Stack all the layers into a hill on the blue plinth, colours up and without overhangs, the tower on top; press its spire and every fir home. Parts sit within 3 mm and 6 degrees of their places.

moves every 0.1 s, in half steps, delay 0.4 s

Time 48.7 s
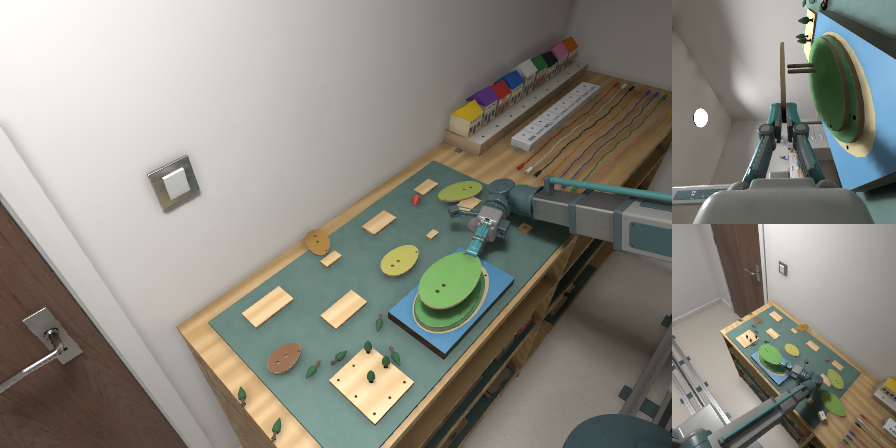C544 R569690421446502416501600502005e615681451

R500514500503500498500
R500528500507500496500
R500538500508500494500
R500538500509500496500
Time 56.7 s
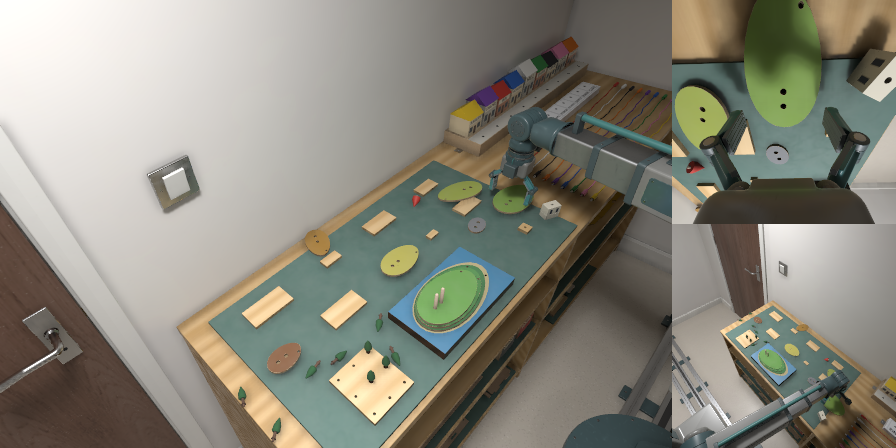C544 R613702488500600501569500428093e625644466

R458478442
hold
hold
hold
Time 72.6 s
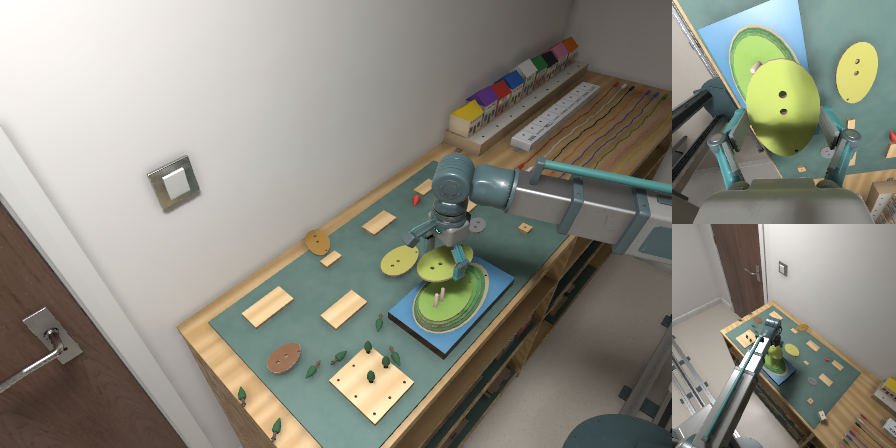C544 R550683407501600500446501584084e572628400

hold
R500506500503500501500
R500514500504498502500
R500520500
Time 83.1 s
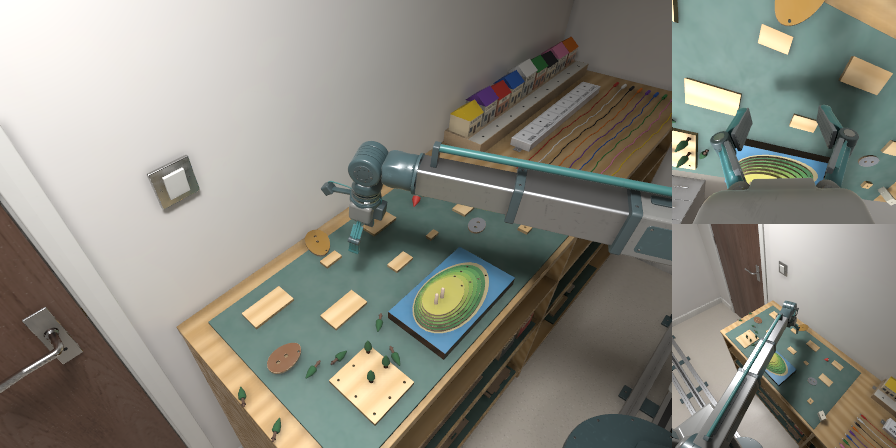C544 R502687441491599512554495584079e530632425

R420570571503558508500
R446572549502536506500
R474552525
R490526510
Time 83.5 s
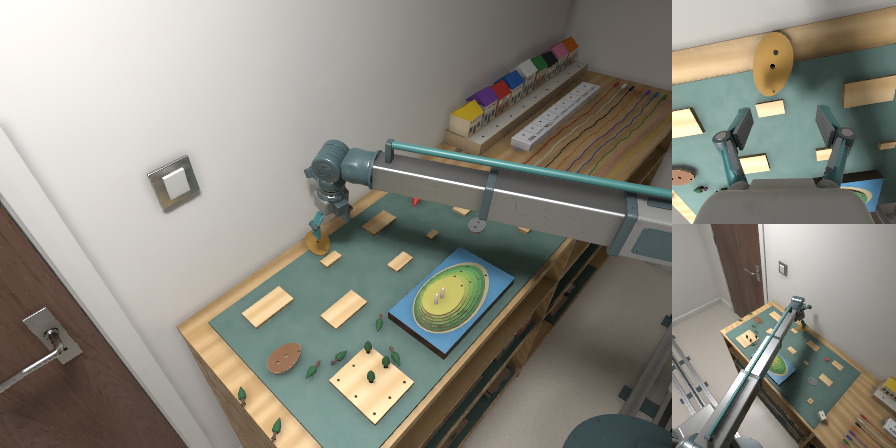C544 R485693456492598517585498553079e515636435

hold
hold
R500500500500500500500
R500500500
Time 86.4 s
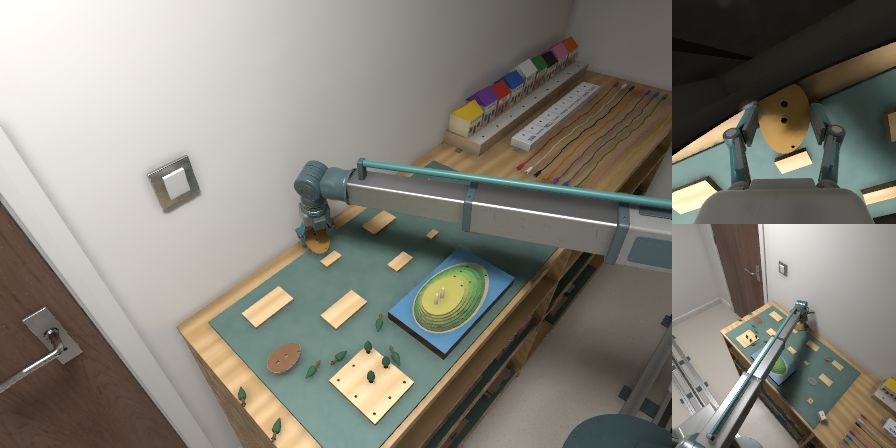C544 R476709465493598519594500534065e503651443

R600434408500414500500
R604450403500412500500
R607462401500410500500
R607472398500410500500
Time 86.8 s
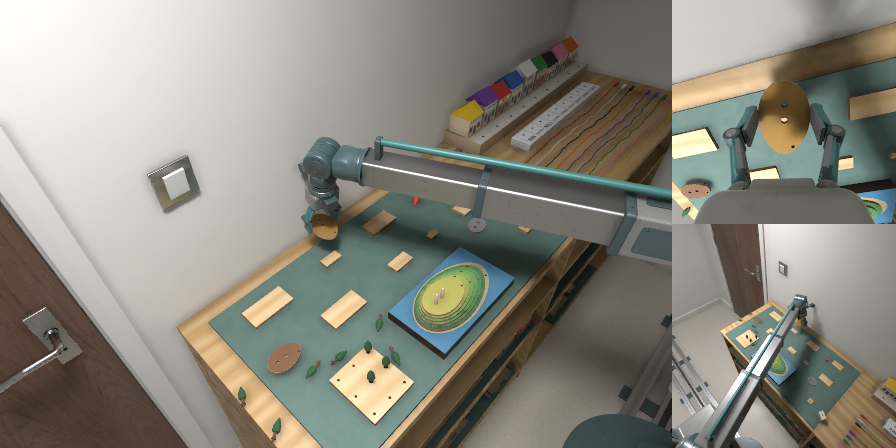C544 R483691457488598517582500557065e513635437

R609480397499410498500
R611486396499412498500
R612492395499412498500
R614500394500412500500
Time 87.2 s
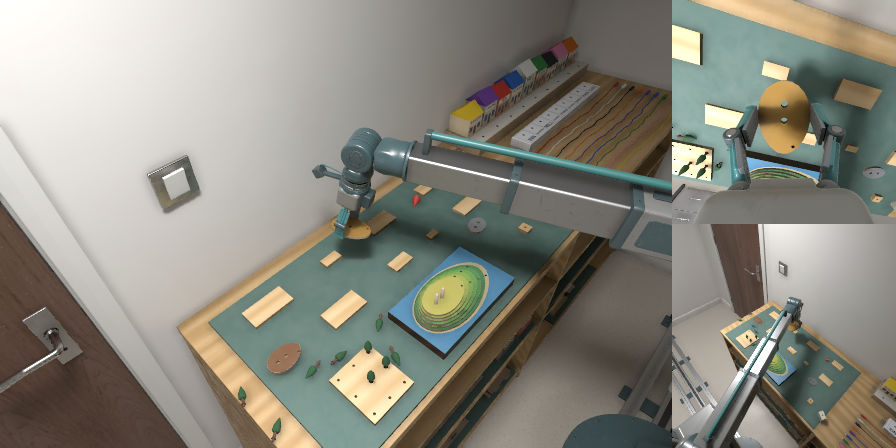C544 R500681441481598509543500590065e534627426

R614508394500410500500
R613520396500410500500
R608530400499416498500
R589544418499434498500
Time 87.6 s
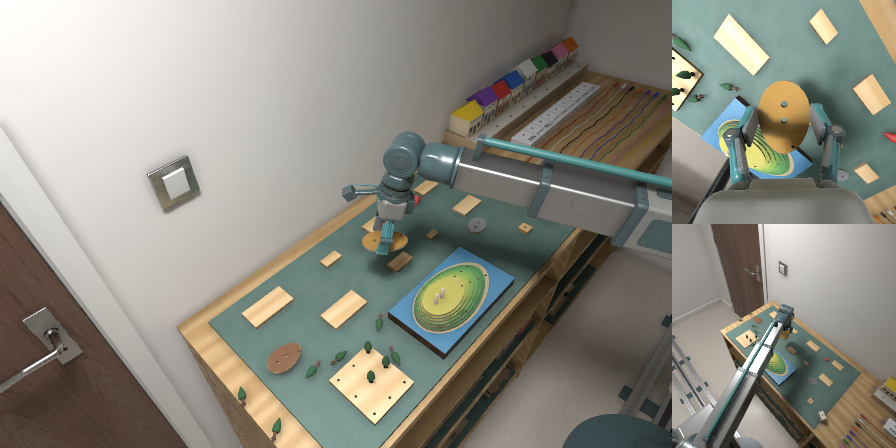C544 R519678423479598499492500600065e554624414

R563548440499456498500
R535538469
R515520487500490500500
hold
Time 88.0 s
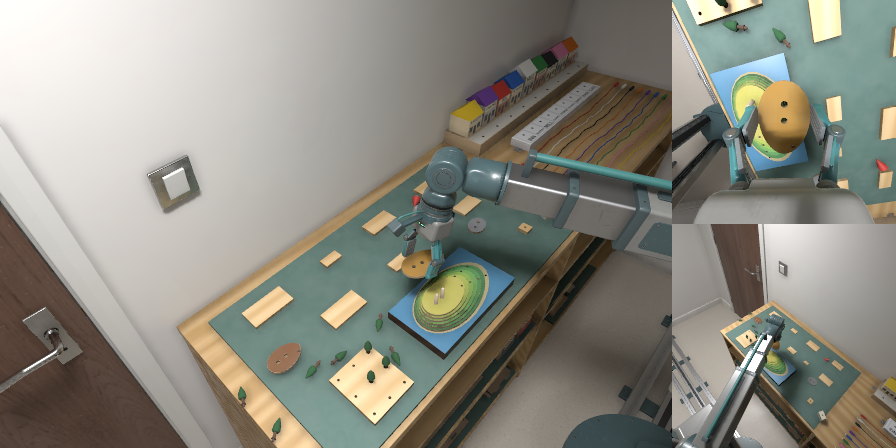C544 R541681403484598488439500579065e575629400

hold
hold
R500506500
R501512502
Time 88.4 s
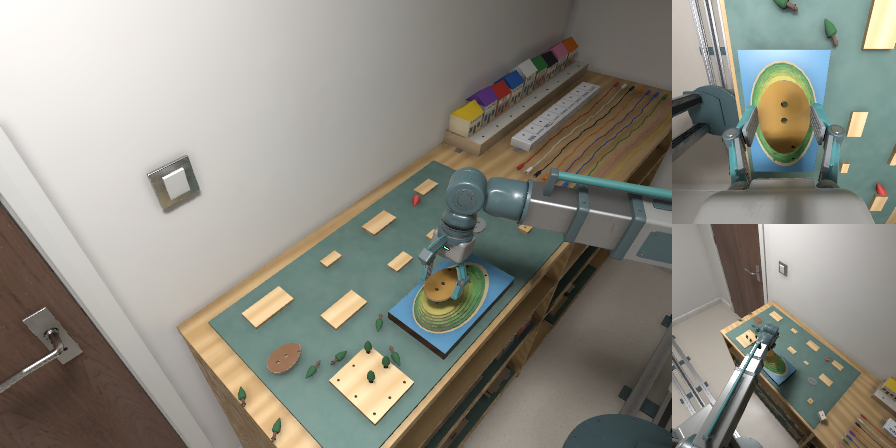C544 R547687398486598485428500569065e579633397

R501518502
R501518502
R500522500
R500528500
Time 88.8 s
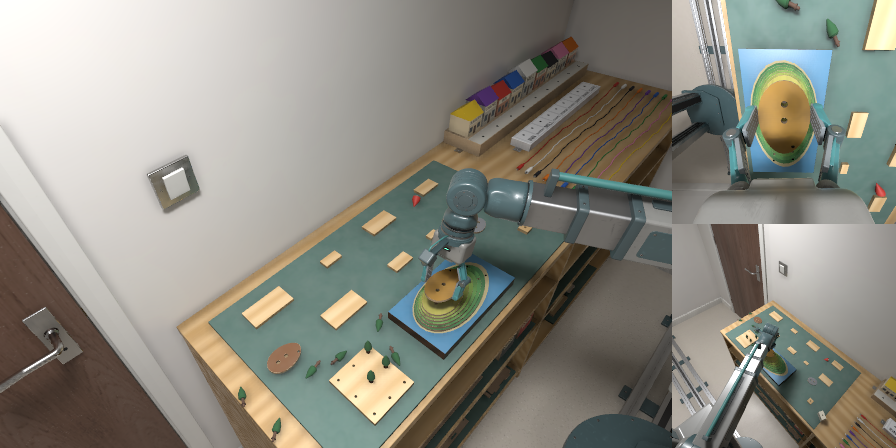C544 R547688397486598485428500569065e579633397

R500536500
R500538500
R500528500
hold
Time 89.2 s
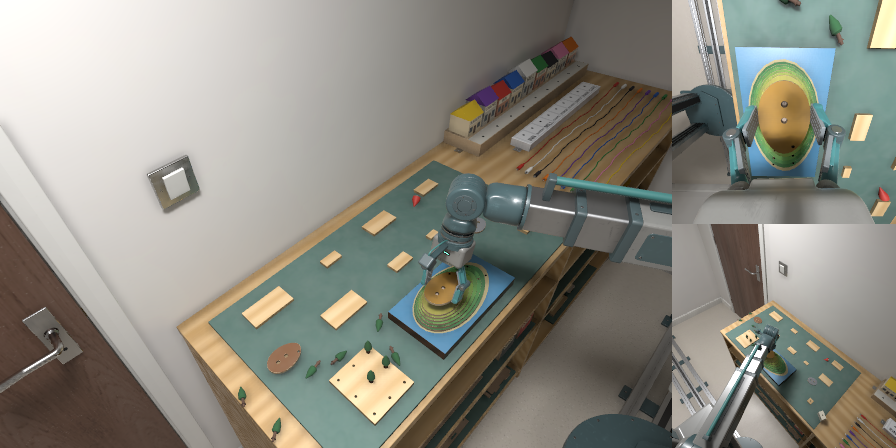C544 R547691398486598485428500569065e579635397

R500504500
hold
hold
R500500500498500501510
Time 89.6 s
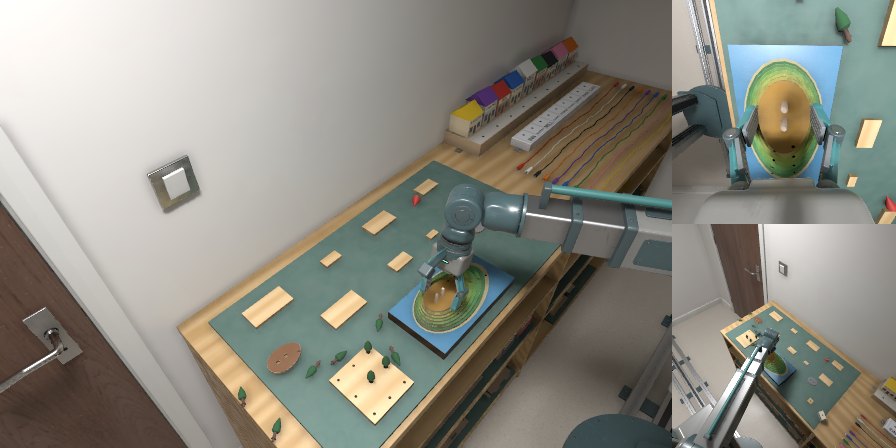C544 R547697398486598485428500569065e579640397

hold
hold
hold
hold
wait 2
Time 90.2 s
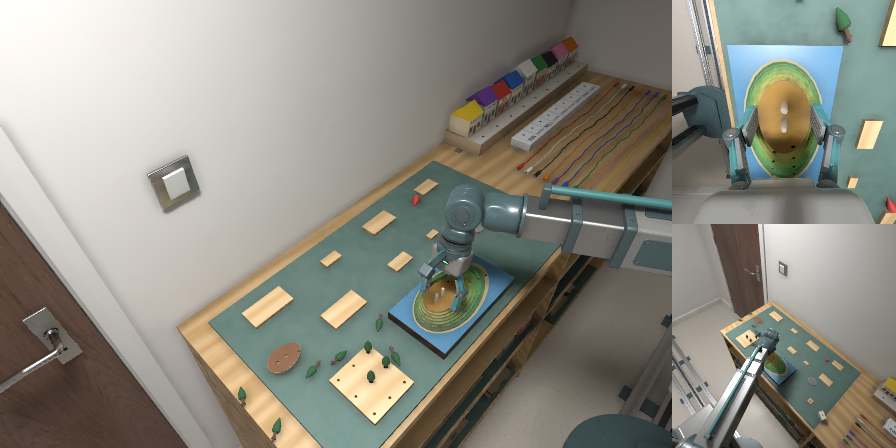C544 R547697398485598485428500569068e579641397

hold
R502476503
R498452504501500497500
R466434496502502496500
R426436483505502494497
R385450469507502493500
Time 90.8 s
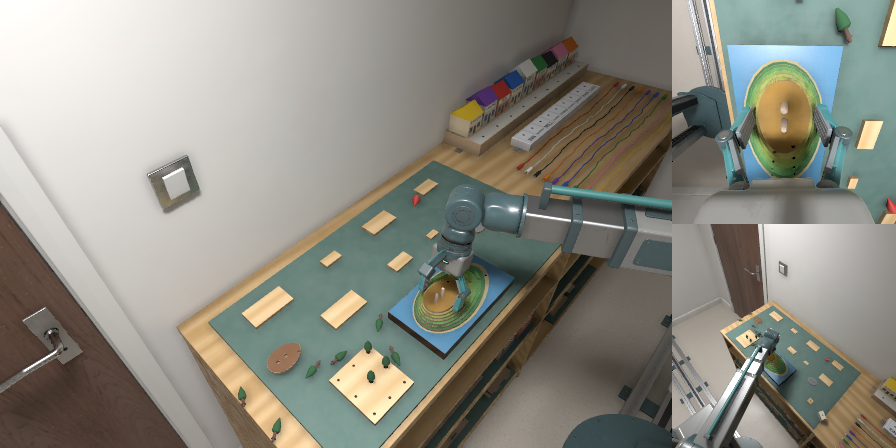C544 R547696398485598485428500569075e579640398

R363468462507502493500
R353484457507502493500
R350494457507504493500
R349502455507504493500
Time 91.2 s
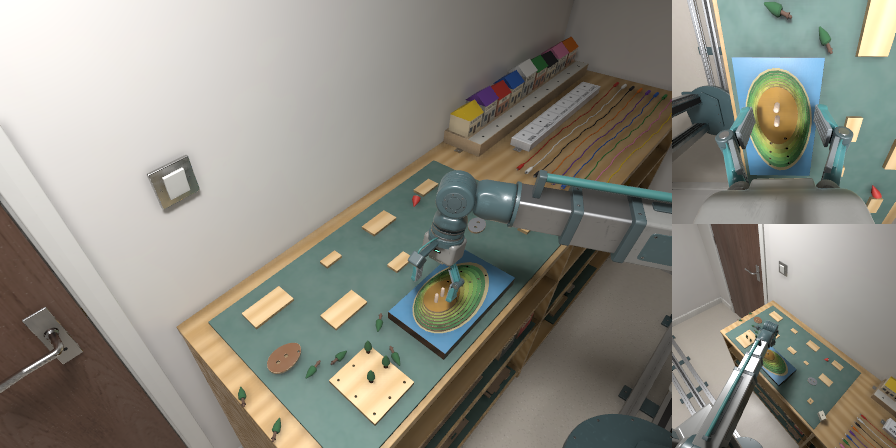C544 R537686396488598487429500570072e568631395

R350508457505502494500
R352516456505502494497
R353522457505502494500
R354528456507502493500
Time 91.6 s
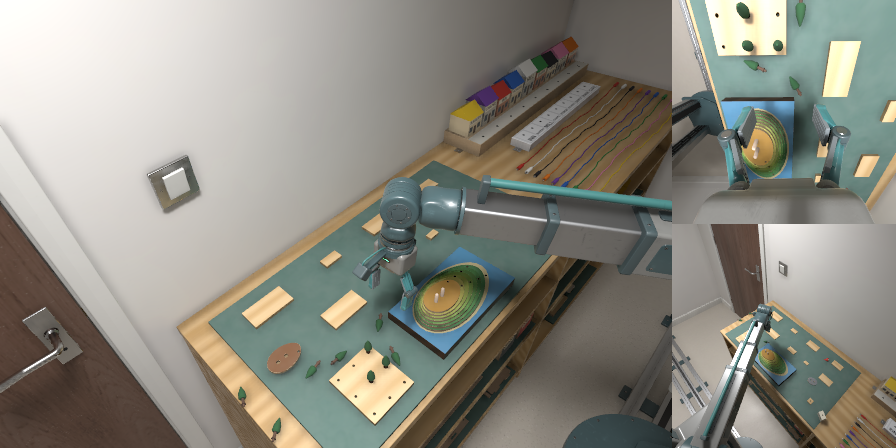C544 R512684389493599492430501571072e541629388

R356534455505502494500
R360548457505502494500
R369562461505502494500
R398574470
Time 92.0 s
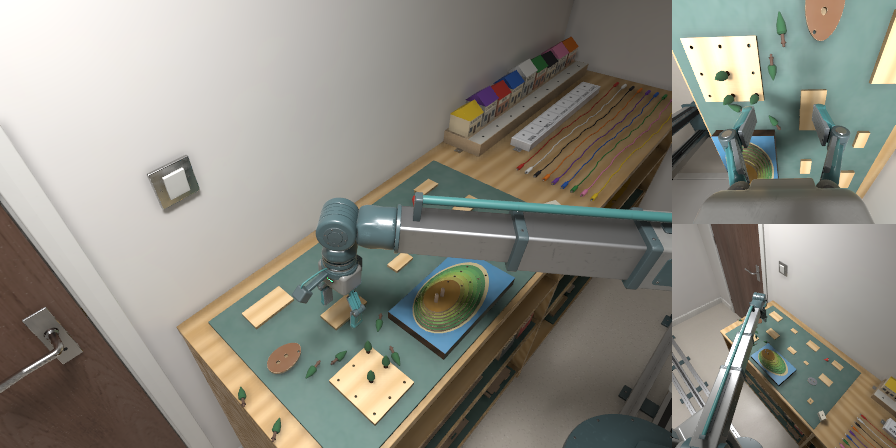C544 R487687381497600495431501572069e513631381

R430574479
R466554489
hold
hold
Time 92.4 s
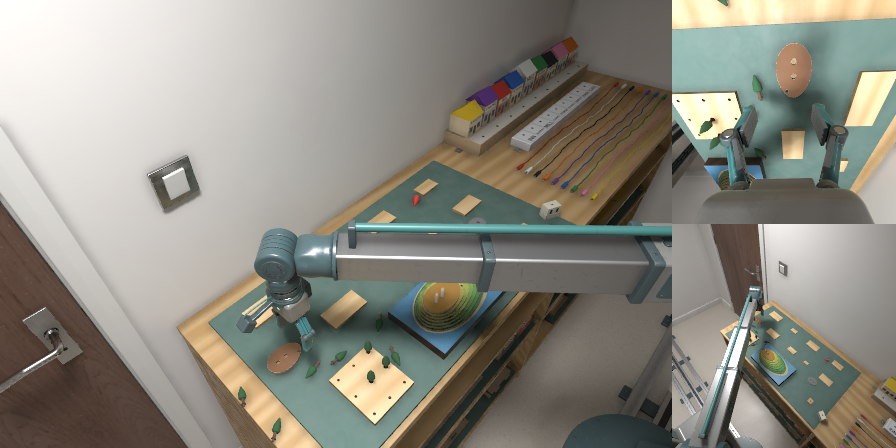C544 R464696375501600499432502573069e488639373

hold
hold
R497518499499502498497
R499534498
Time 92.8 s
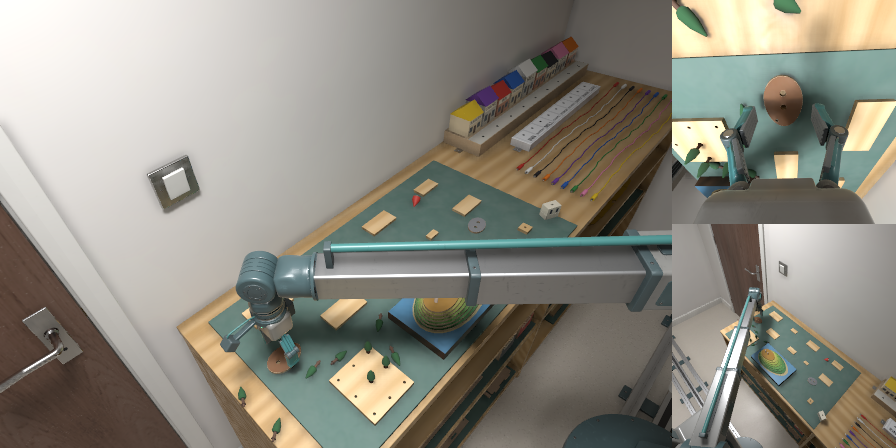C544 R460703373501600499432501573069e484645372

R499542498
R499536498
R500522500
R500512500
hold
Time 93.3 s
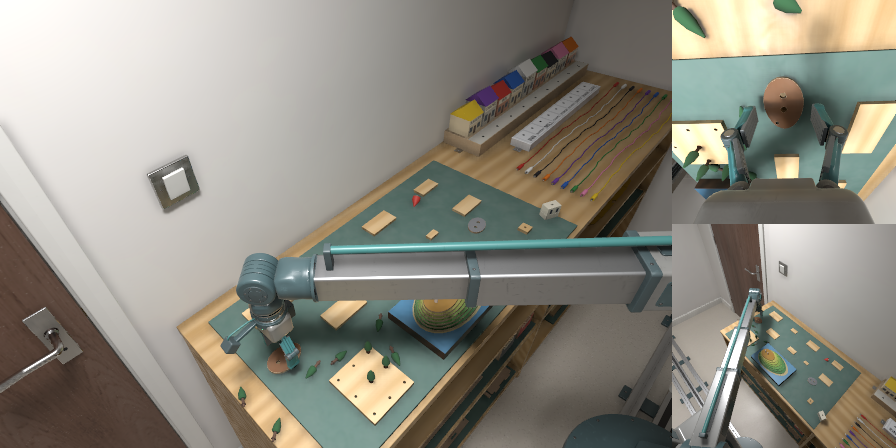C544 R460707373502600498432502573066e484649372

hold
R500500500502500499479
hold
hold
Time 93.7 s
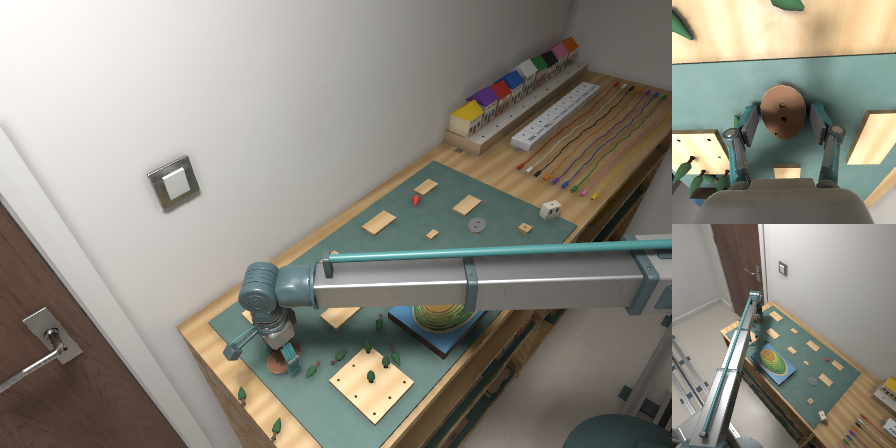C544 R460710373502600498432502574066e483652372

hold
hold
hold
hold
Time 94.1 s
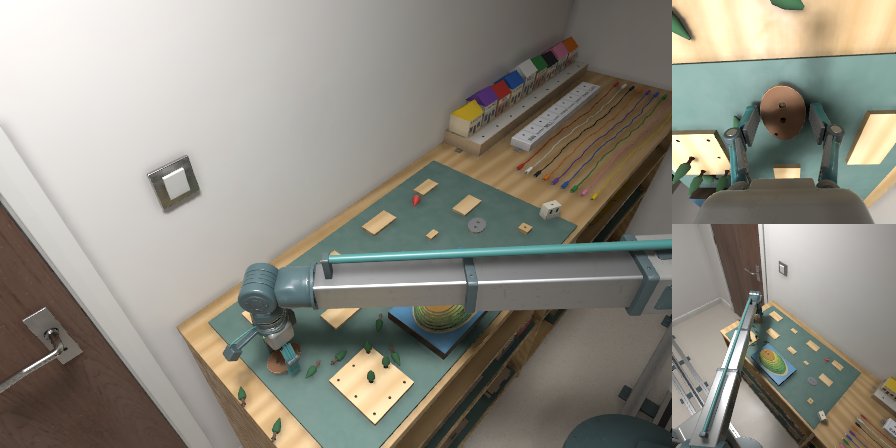C544 R460710373502600499432502574055e483652372

hold
hold
hold
R500474500
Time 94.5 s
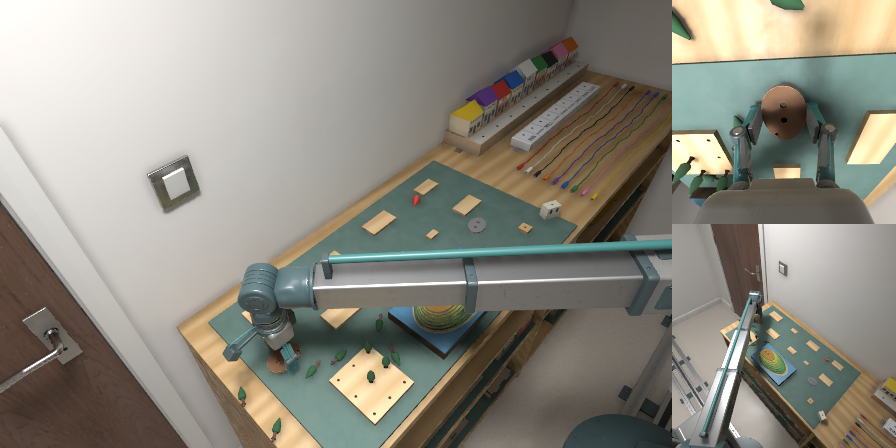C544 R460710373502600499432502574055e483652372

R504446502
R521410505
R543390514
R578388522
R607402534
R632424538500500500500
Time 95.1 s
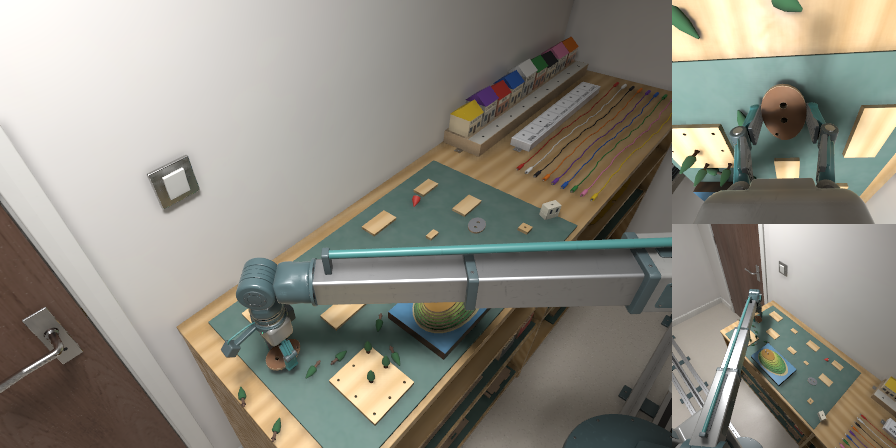C544 R460703373502600499432502574055e484645372

R645440542
R650456543501500502500
R651468545
R654480545
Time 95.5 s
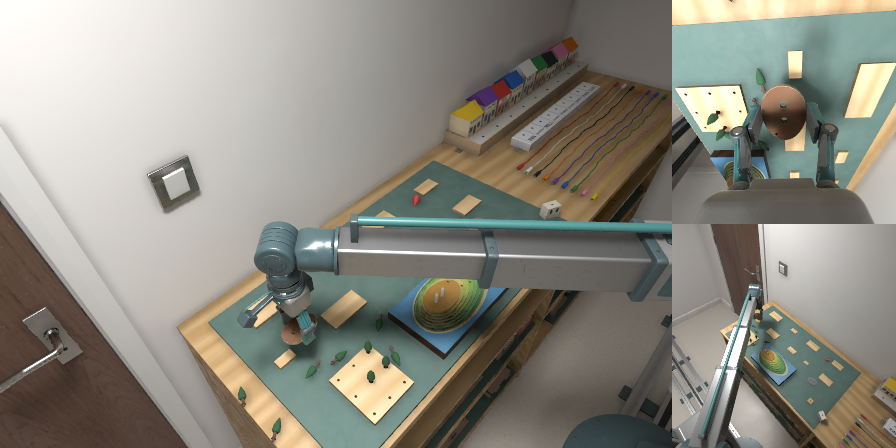C544 R473687377502600499432502574055e494633375

R656488544
R656496544
R656504544
R654516545503500501500
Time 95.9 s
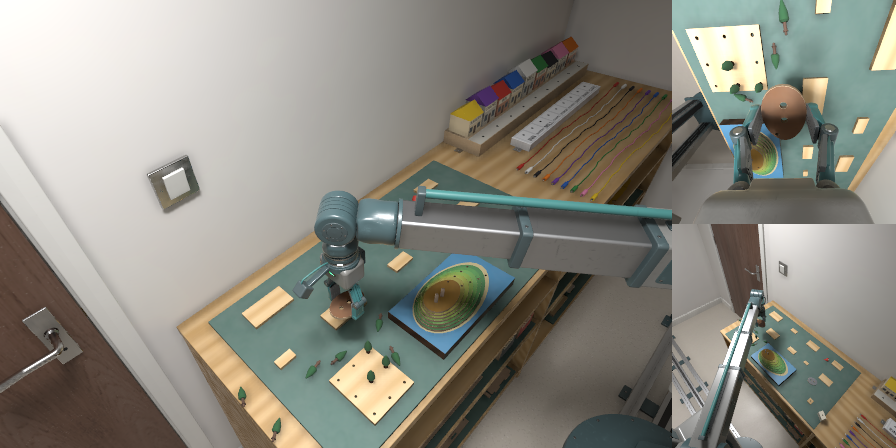C544 R502679386501600499432501574055e526625382

R647528543
R620540535
R587548525
R548536513
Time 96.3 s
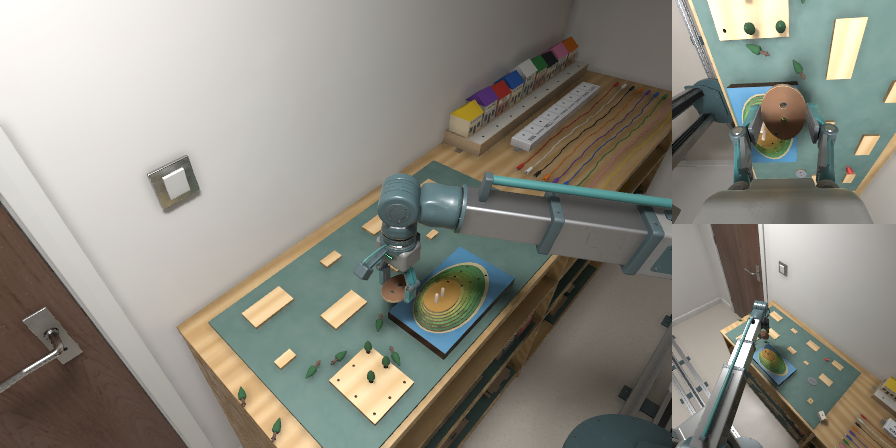C544 R529680393500600500432501574055e553625388

R521520505
R506506501
hold
hold
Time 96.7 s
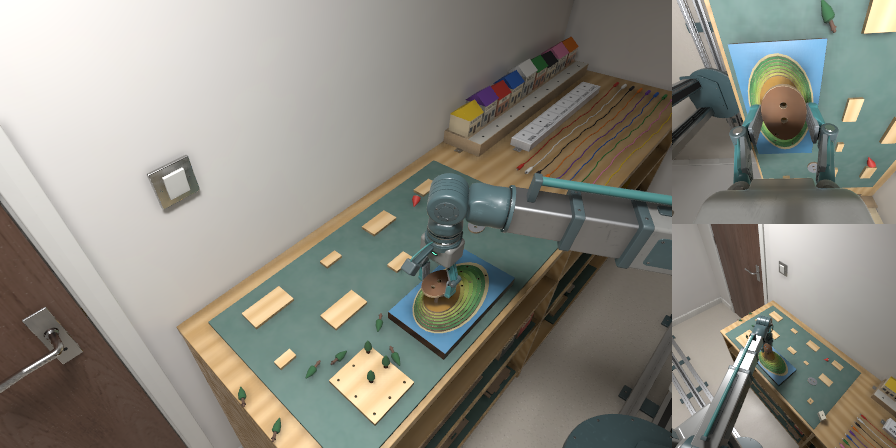C544 R545686398500600500432500574055e568630390

hold
R501506497501502502500
R499514496503504501500
R499520496
R499522498503502501500
R500530500
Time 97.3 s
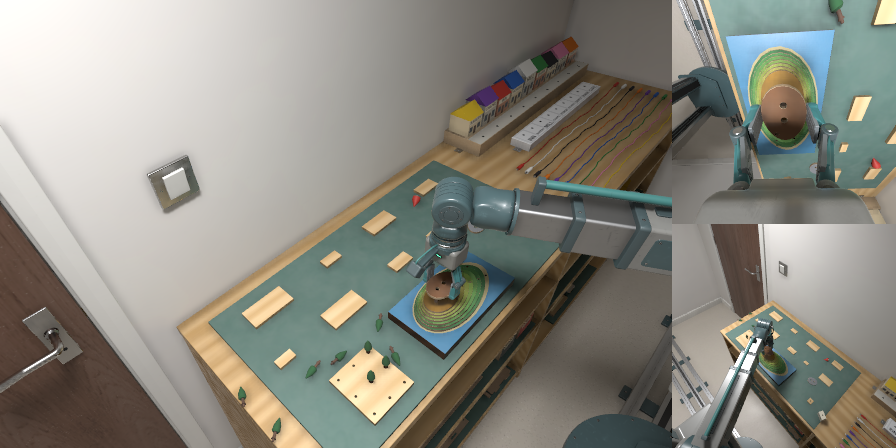C544 R547687398500600501432500574055e571632391

R500538500
R500532500
hold
hold
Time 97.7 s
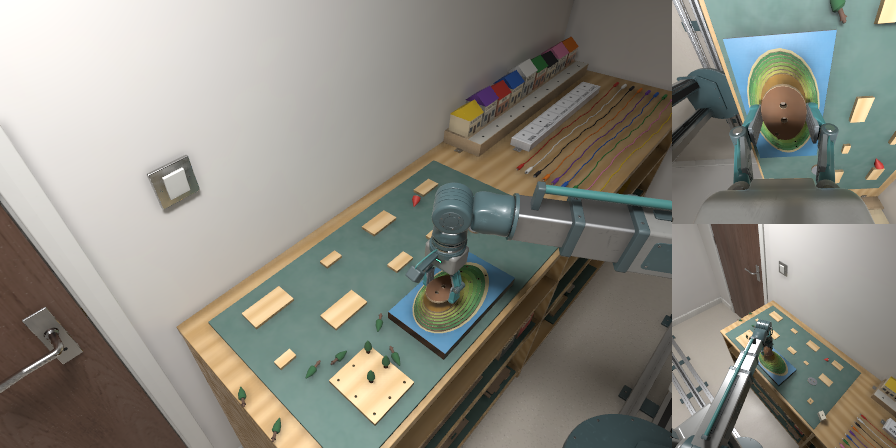C544 R547690397500600502434499575055e571635389

hold
R500502500500500500510
hold
hold
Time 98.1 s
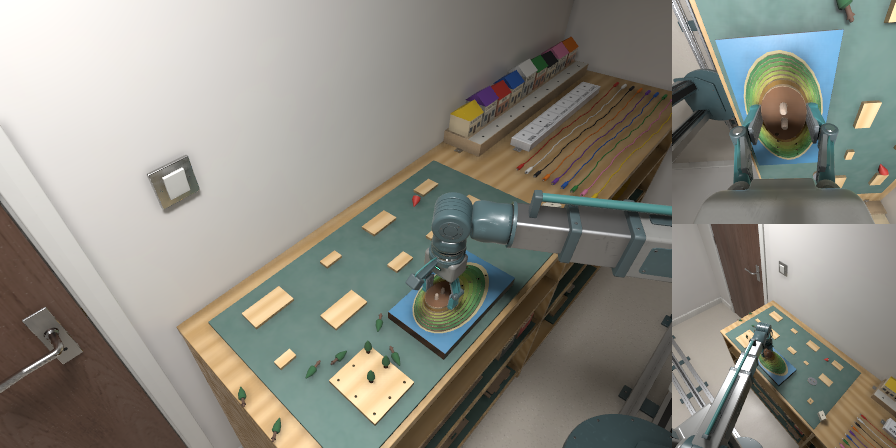C544 R547695397500600502434498575054e571638389

hold
hold
hold
R501472502
R504448509
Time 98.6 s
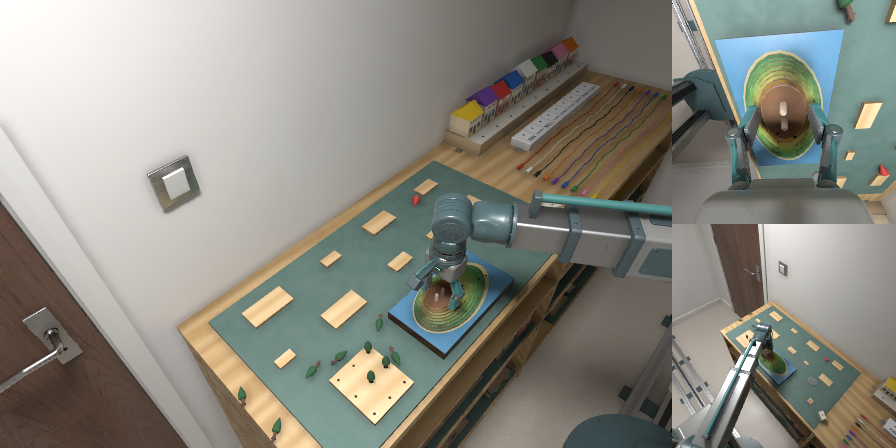C544 R547695397500600502434498575065e571638389

R523434540500494500500
R544438579499490498497
R563456614499486498500
R574474634499484498497
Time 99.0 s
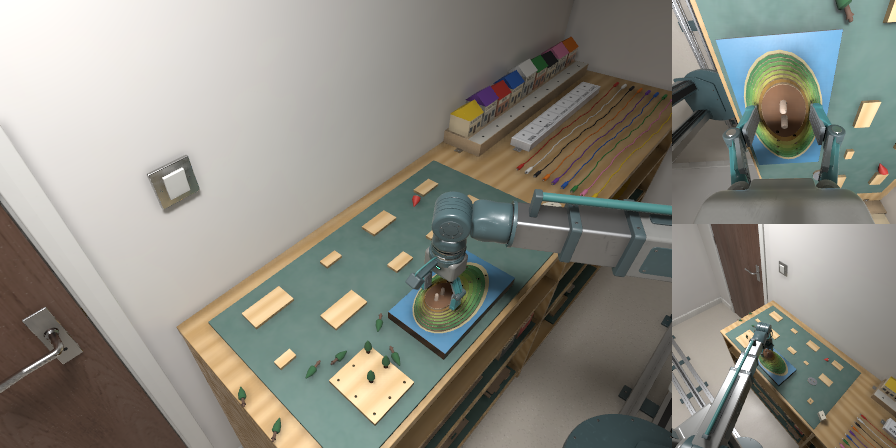C544 R547693398500600502434498575065e571638389

R578492640500484500500
R579502642500484500500
R579512642500486500500
R577520641500486500497
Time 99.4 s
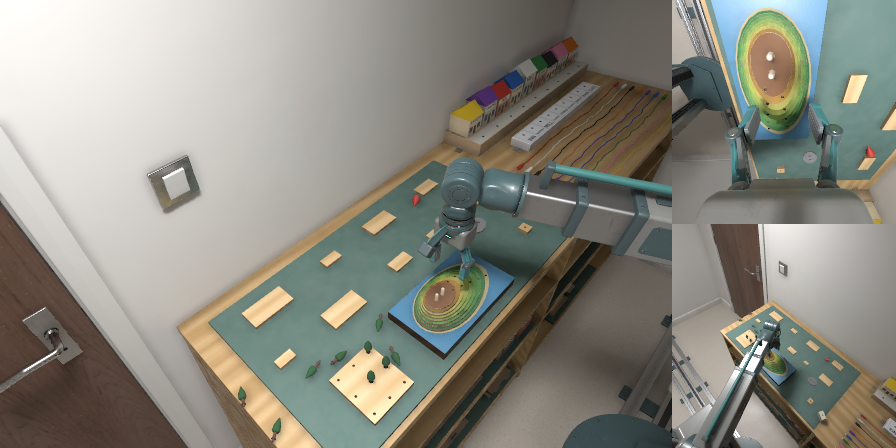C544 R554684411500600502429499571061e576629398

R577530641500486500500
R577538639502486499500
R574554634502486499500
R569568623502488499500
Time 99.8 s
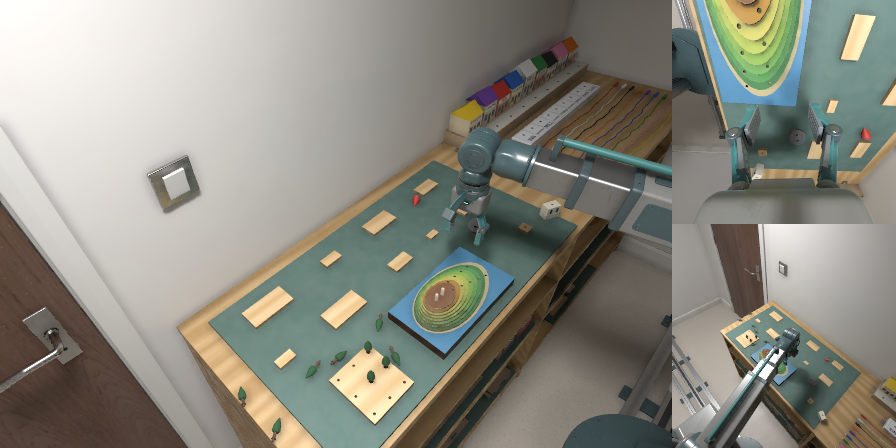C544 R568684435500600501423499564060e588629419

R553580597500490500500
R538582566
R519560535
R507530514502498499500
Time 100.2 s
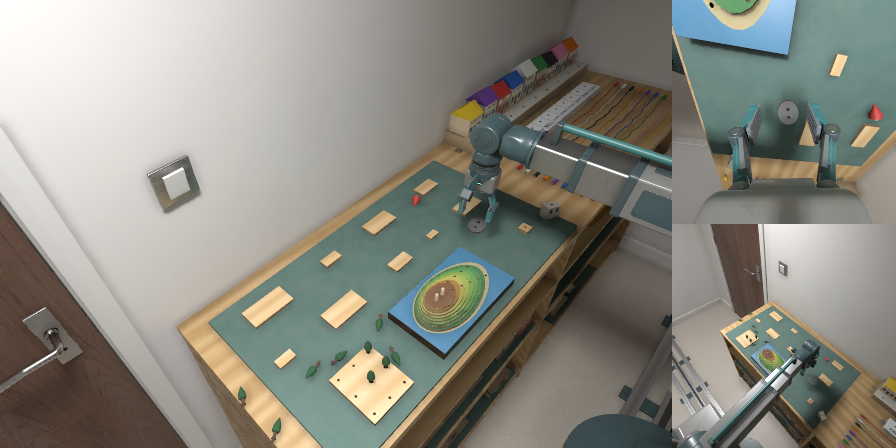C544 R582693461500600500418499557058e600636443

hold
hold
hold
R499522498500500500496
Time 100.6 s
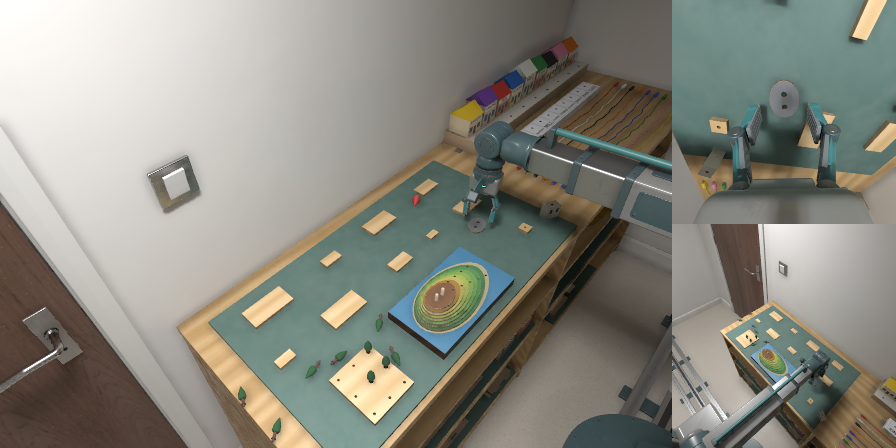C544 R587703470499600500416500555058e604644451

R499540498
R499550498
R500542500
R500526500
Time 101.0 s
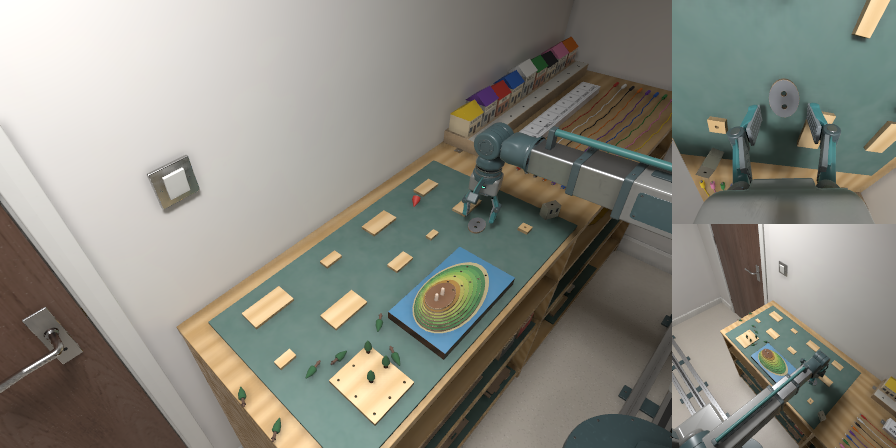C544 R587704470500600500416500554058e604646451

hold
hold
hold
R500500500500500500480
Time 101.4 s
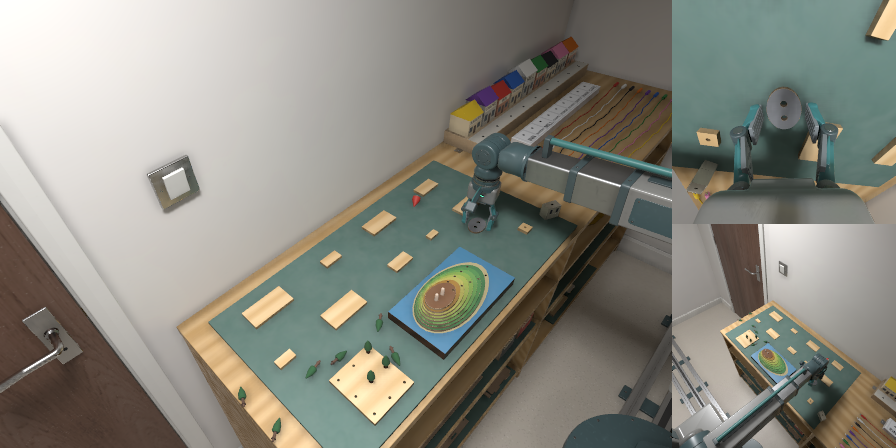C544 R587711470500600500416500554054e604651451

hold
hold
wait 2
R498500501
hold
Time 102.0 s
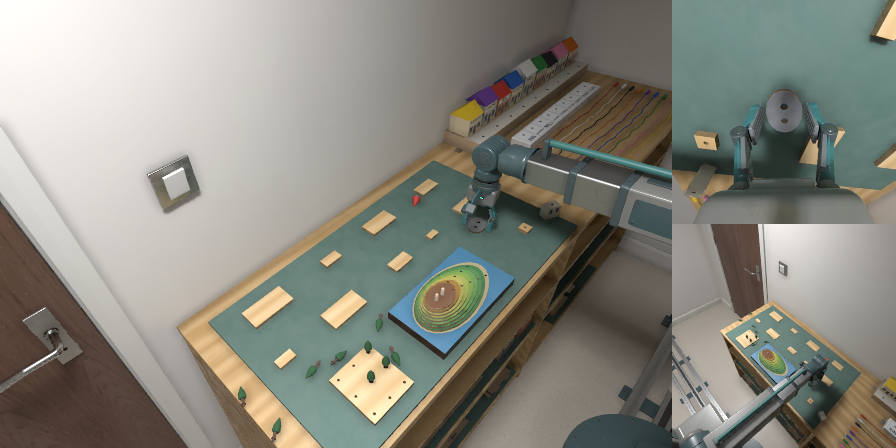C544 R587712470500600500416500554048e604652451

hold
hold
hold
R500476500
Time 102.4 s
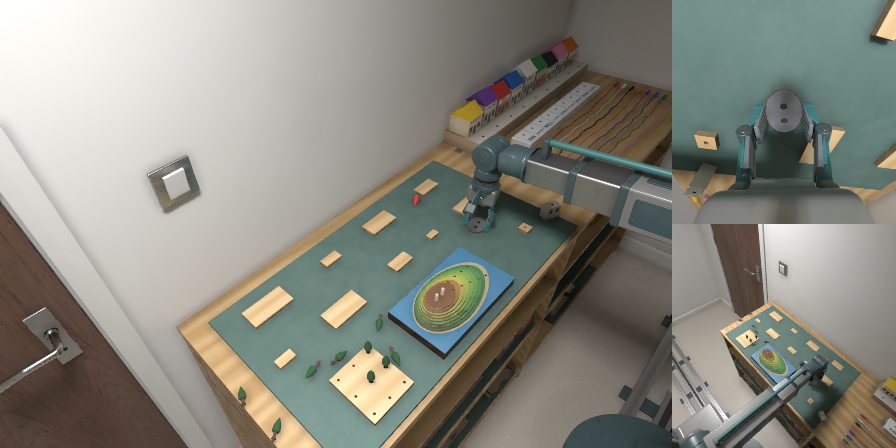C544 R587712470500600500416500554044e604652451

R499450498
R493414486500502500500
R484396470500504500500
R468390442500508500500
R453398416500510500500
R440416393499512498500
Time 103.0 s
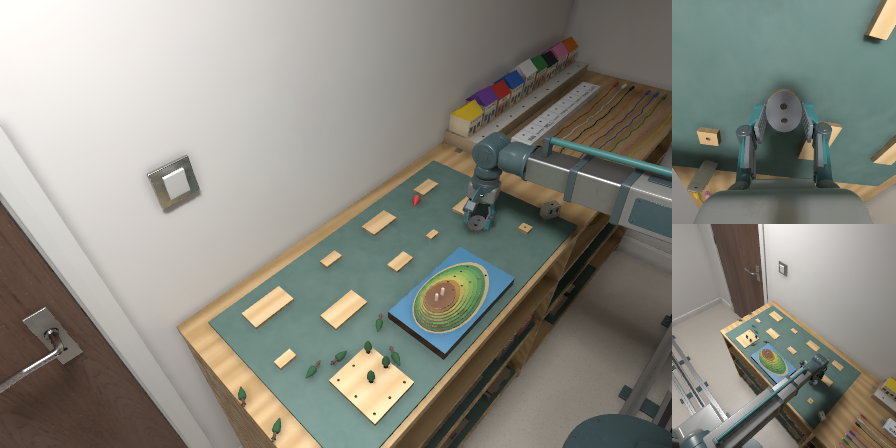C544 R587707470500600500416500554044e604646450

R434434381499512498500
R430452371500512500500
R427464368498512501500
R426474366498512501500
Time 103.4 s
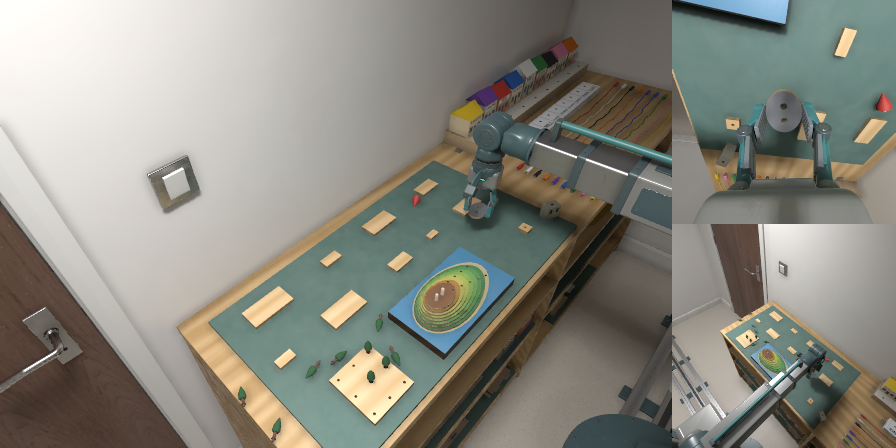C544 R581689460500600501418499558044e598632440

R425484365498512501500
R423494366498514501500
R425502365498514501500
R425514367498512501500
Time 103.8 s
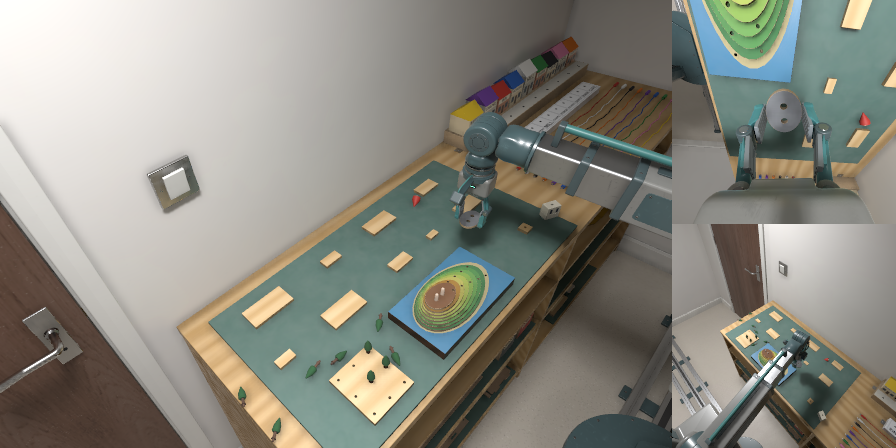C544 R569680438500600501423500564044e588626421

R429526374498512501500
R442538397
R459544426498506501500
R477534460
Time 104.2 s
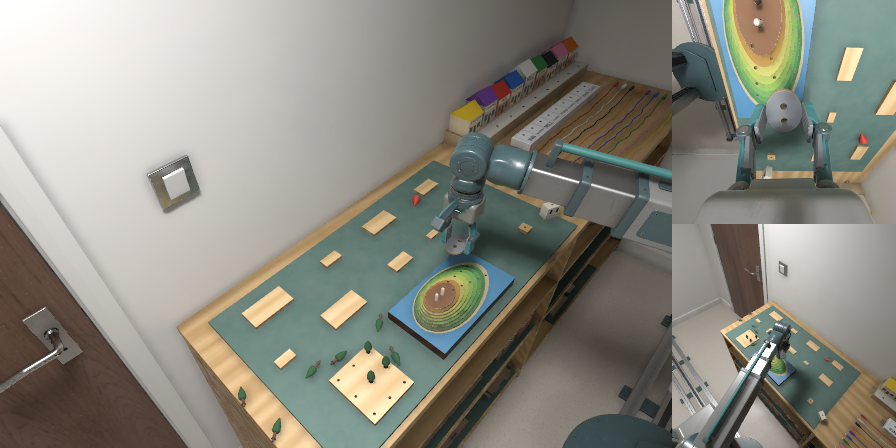C544 R558679418500600501427500569044e580625407

R490518482
hold
hold
hold
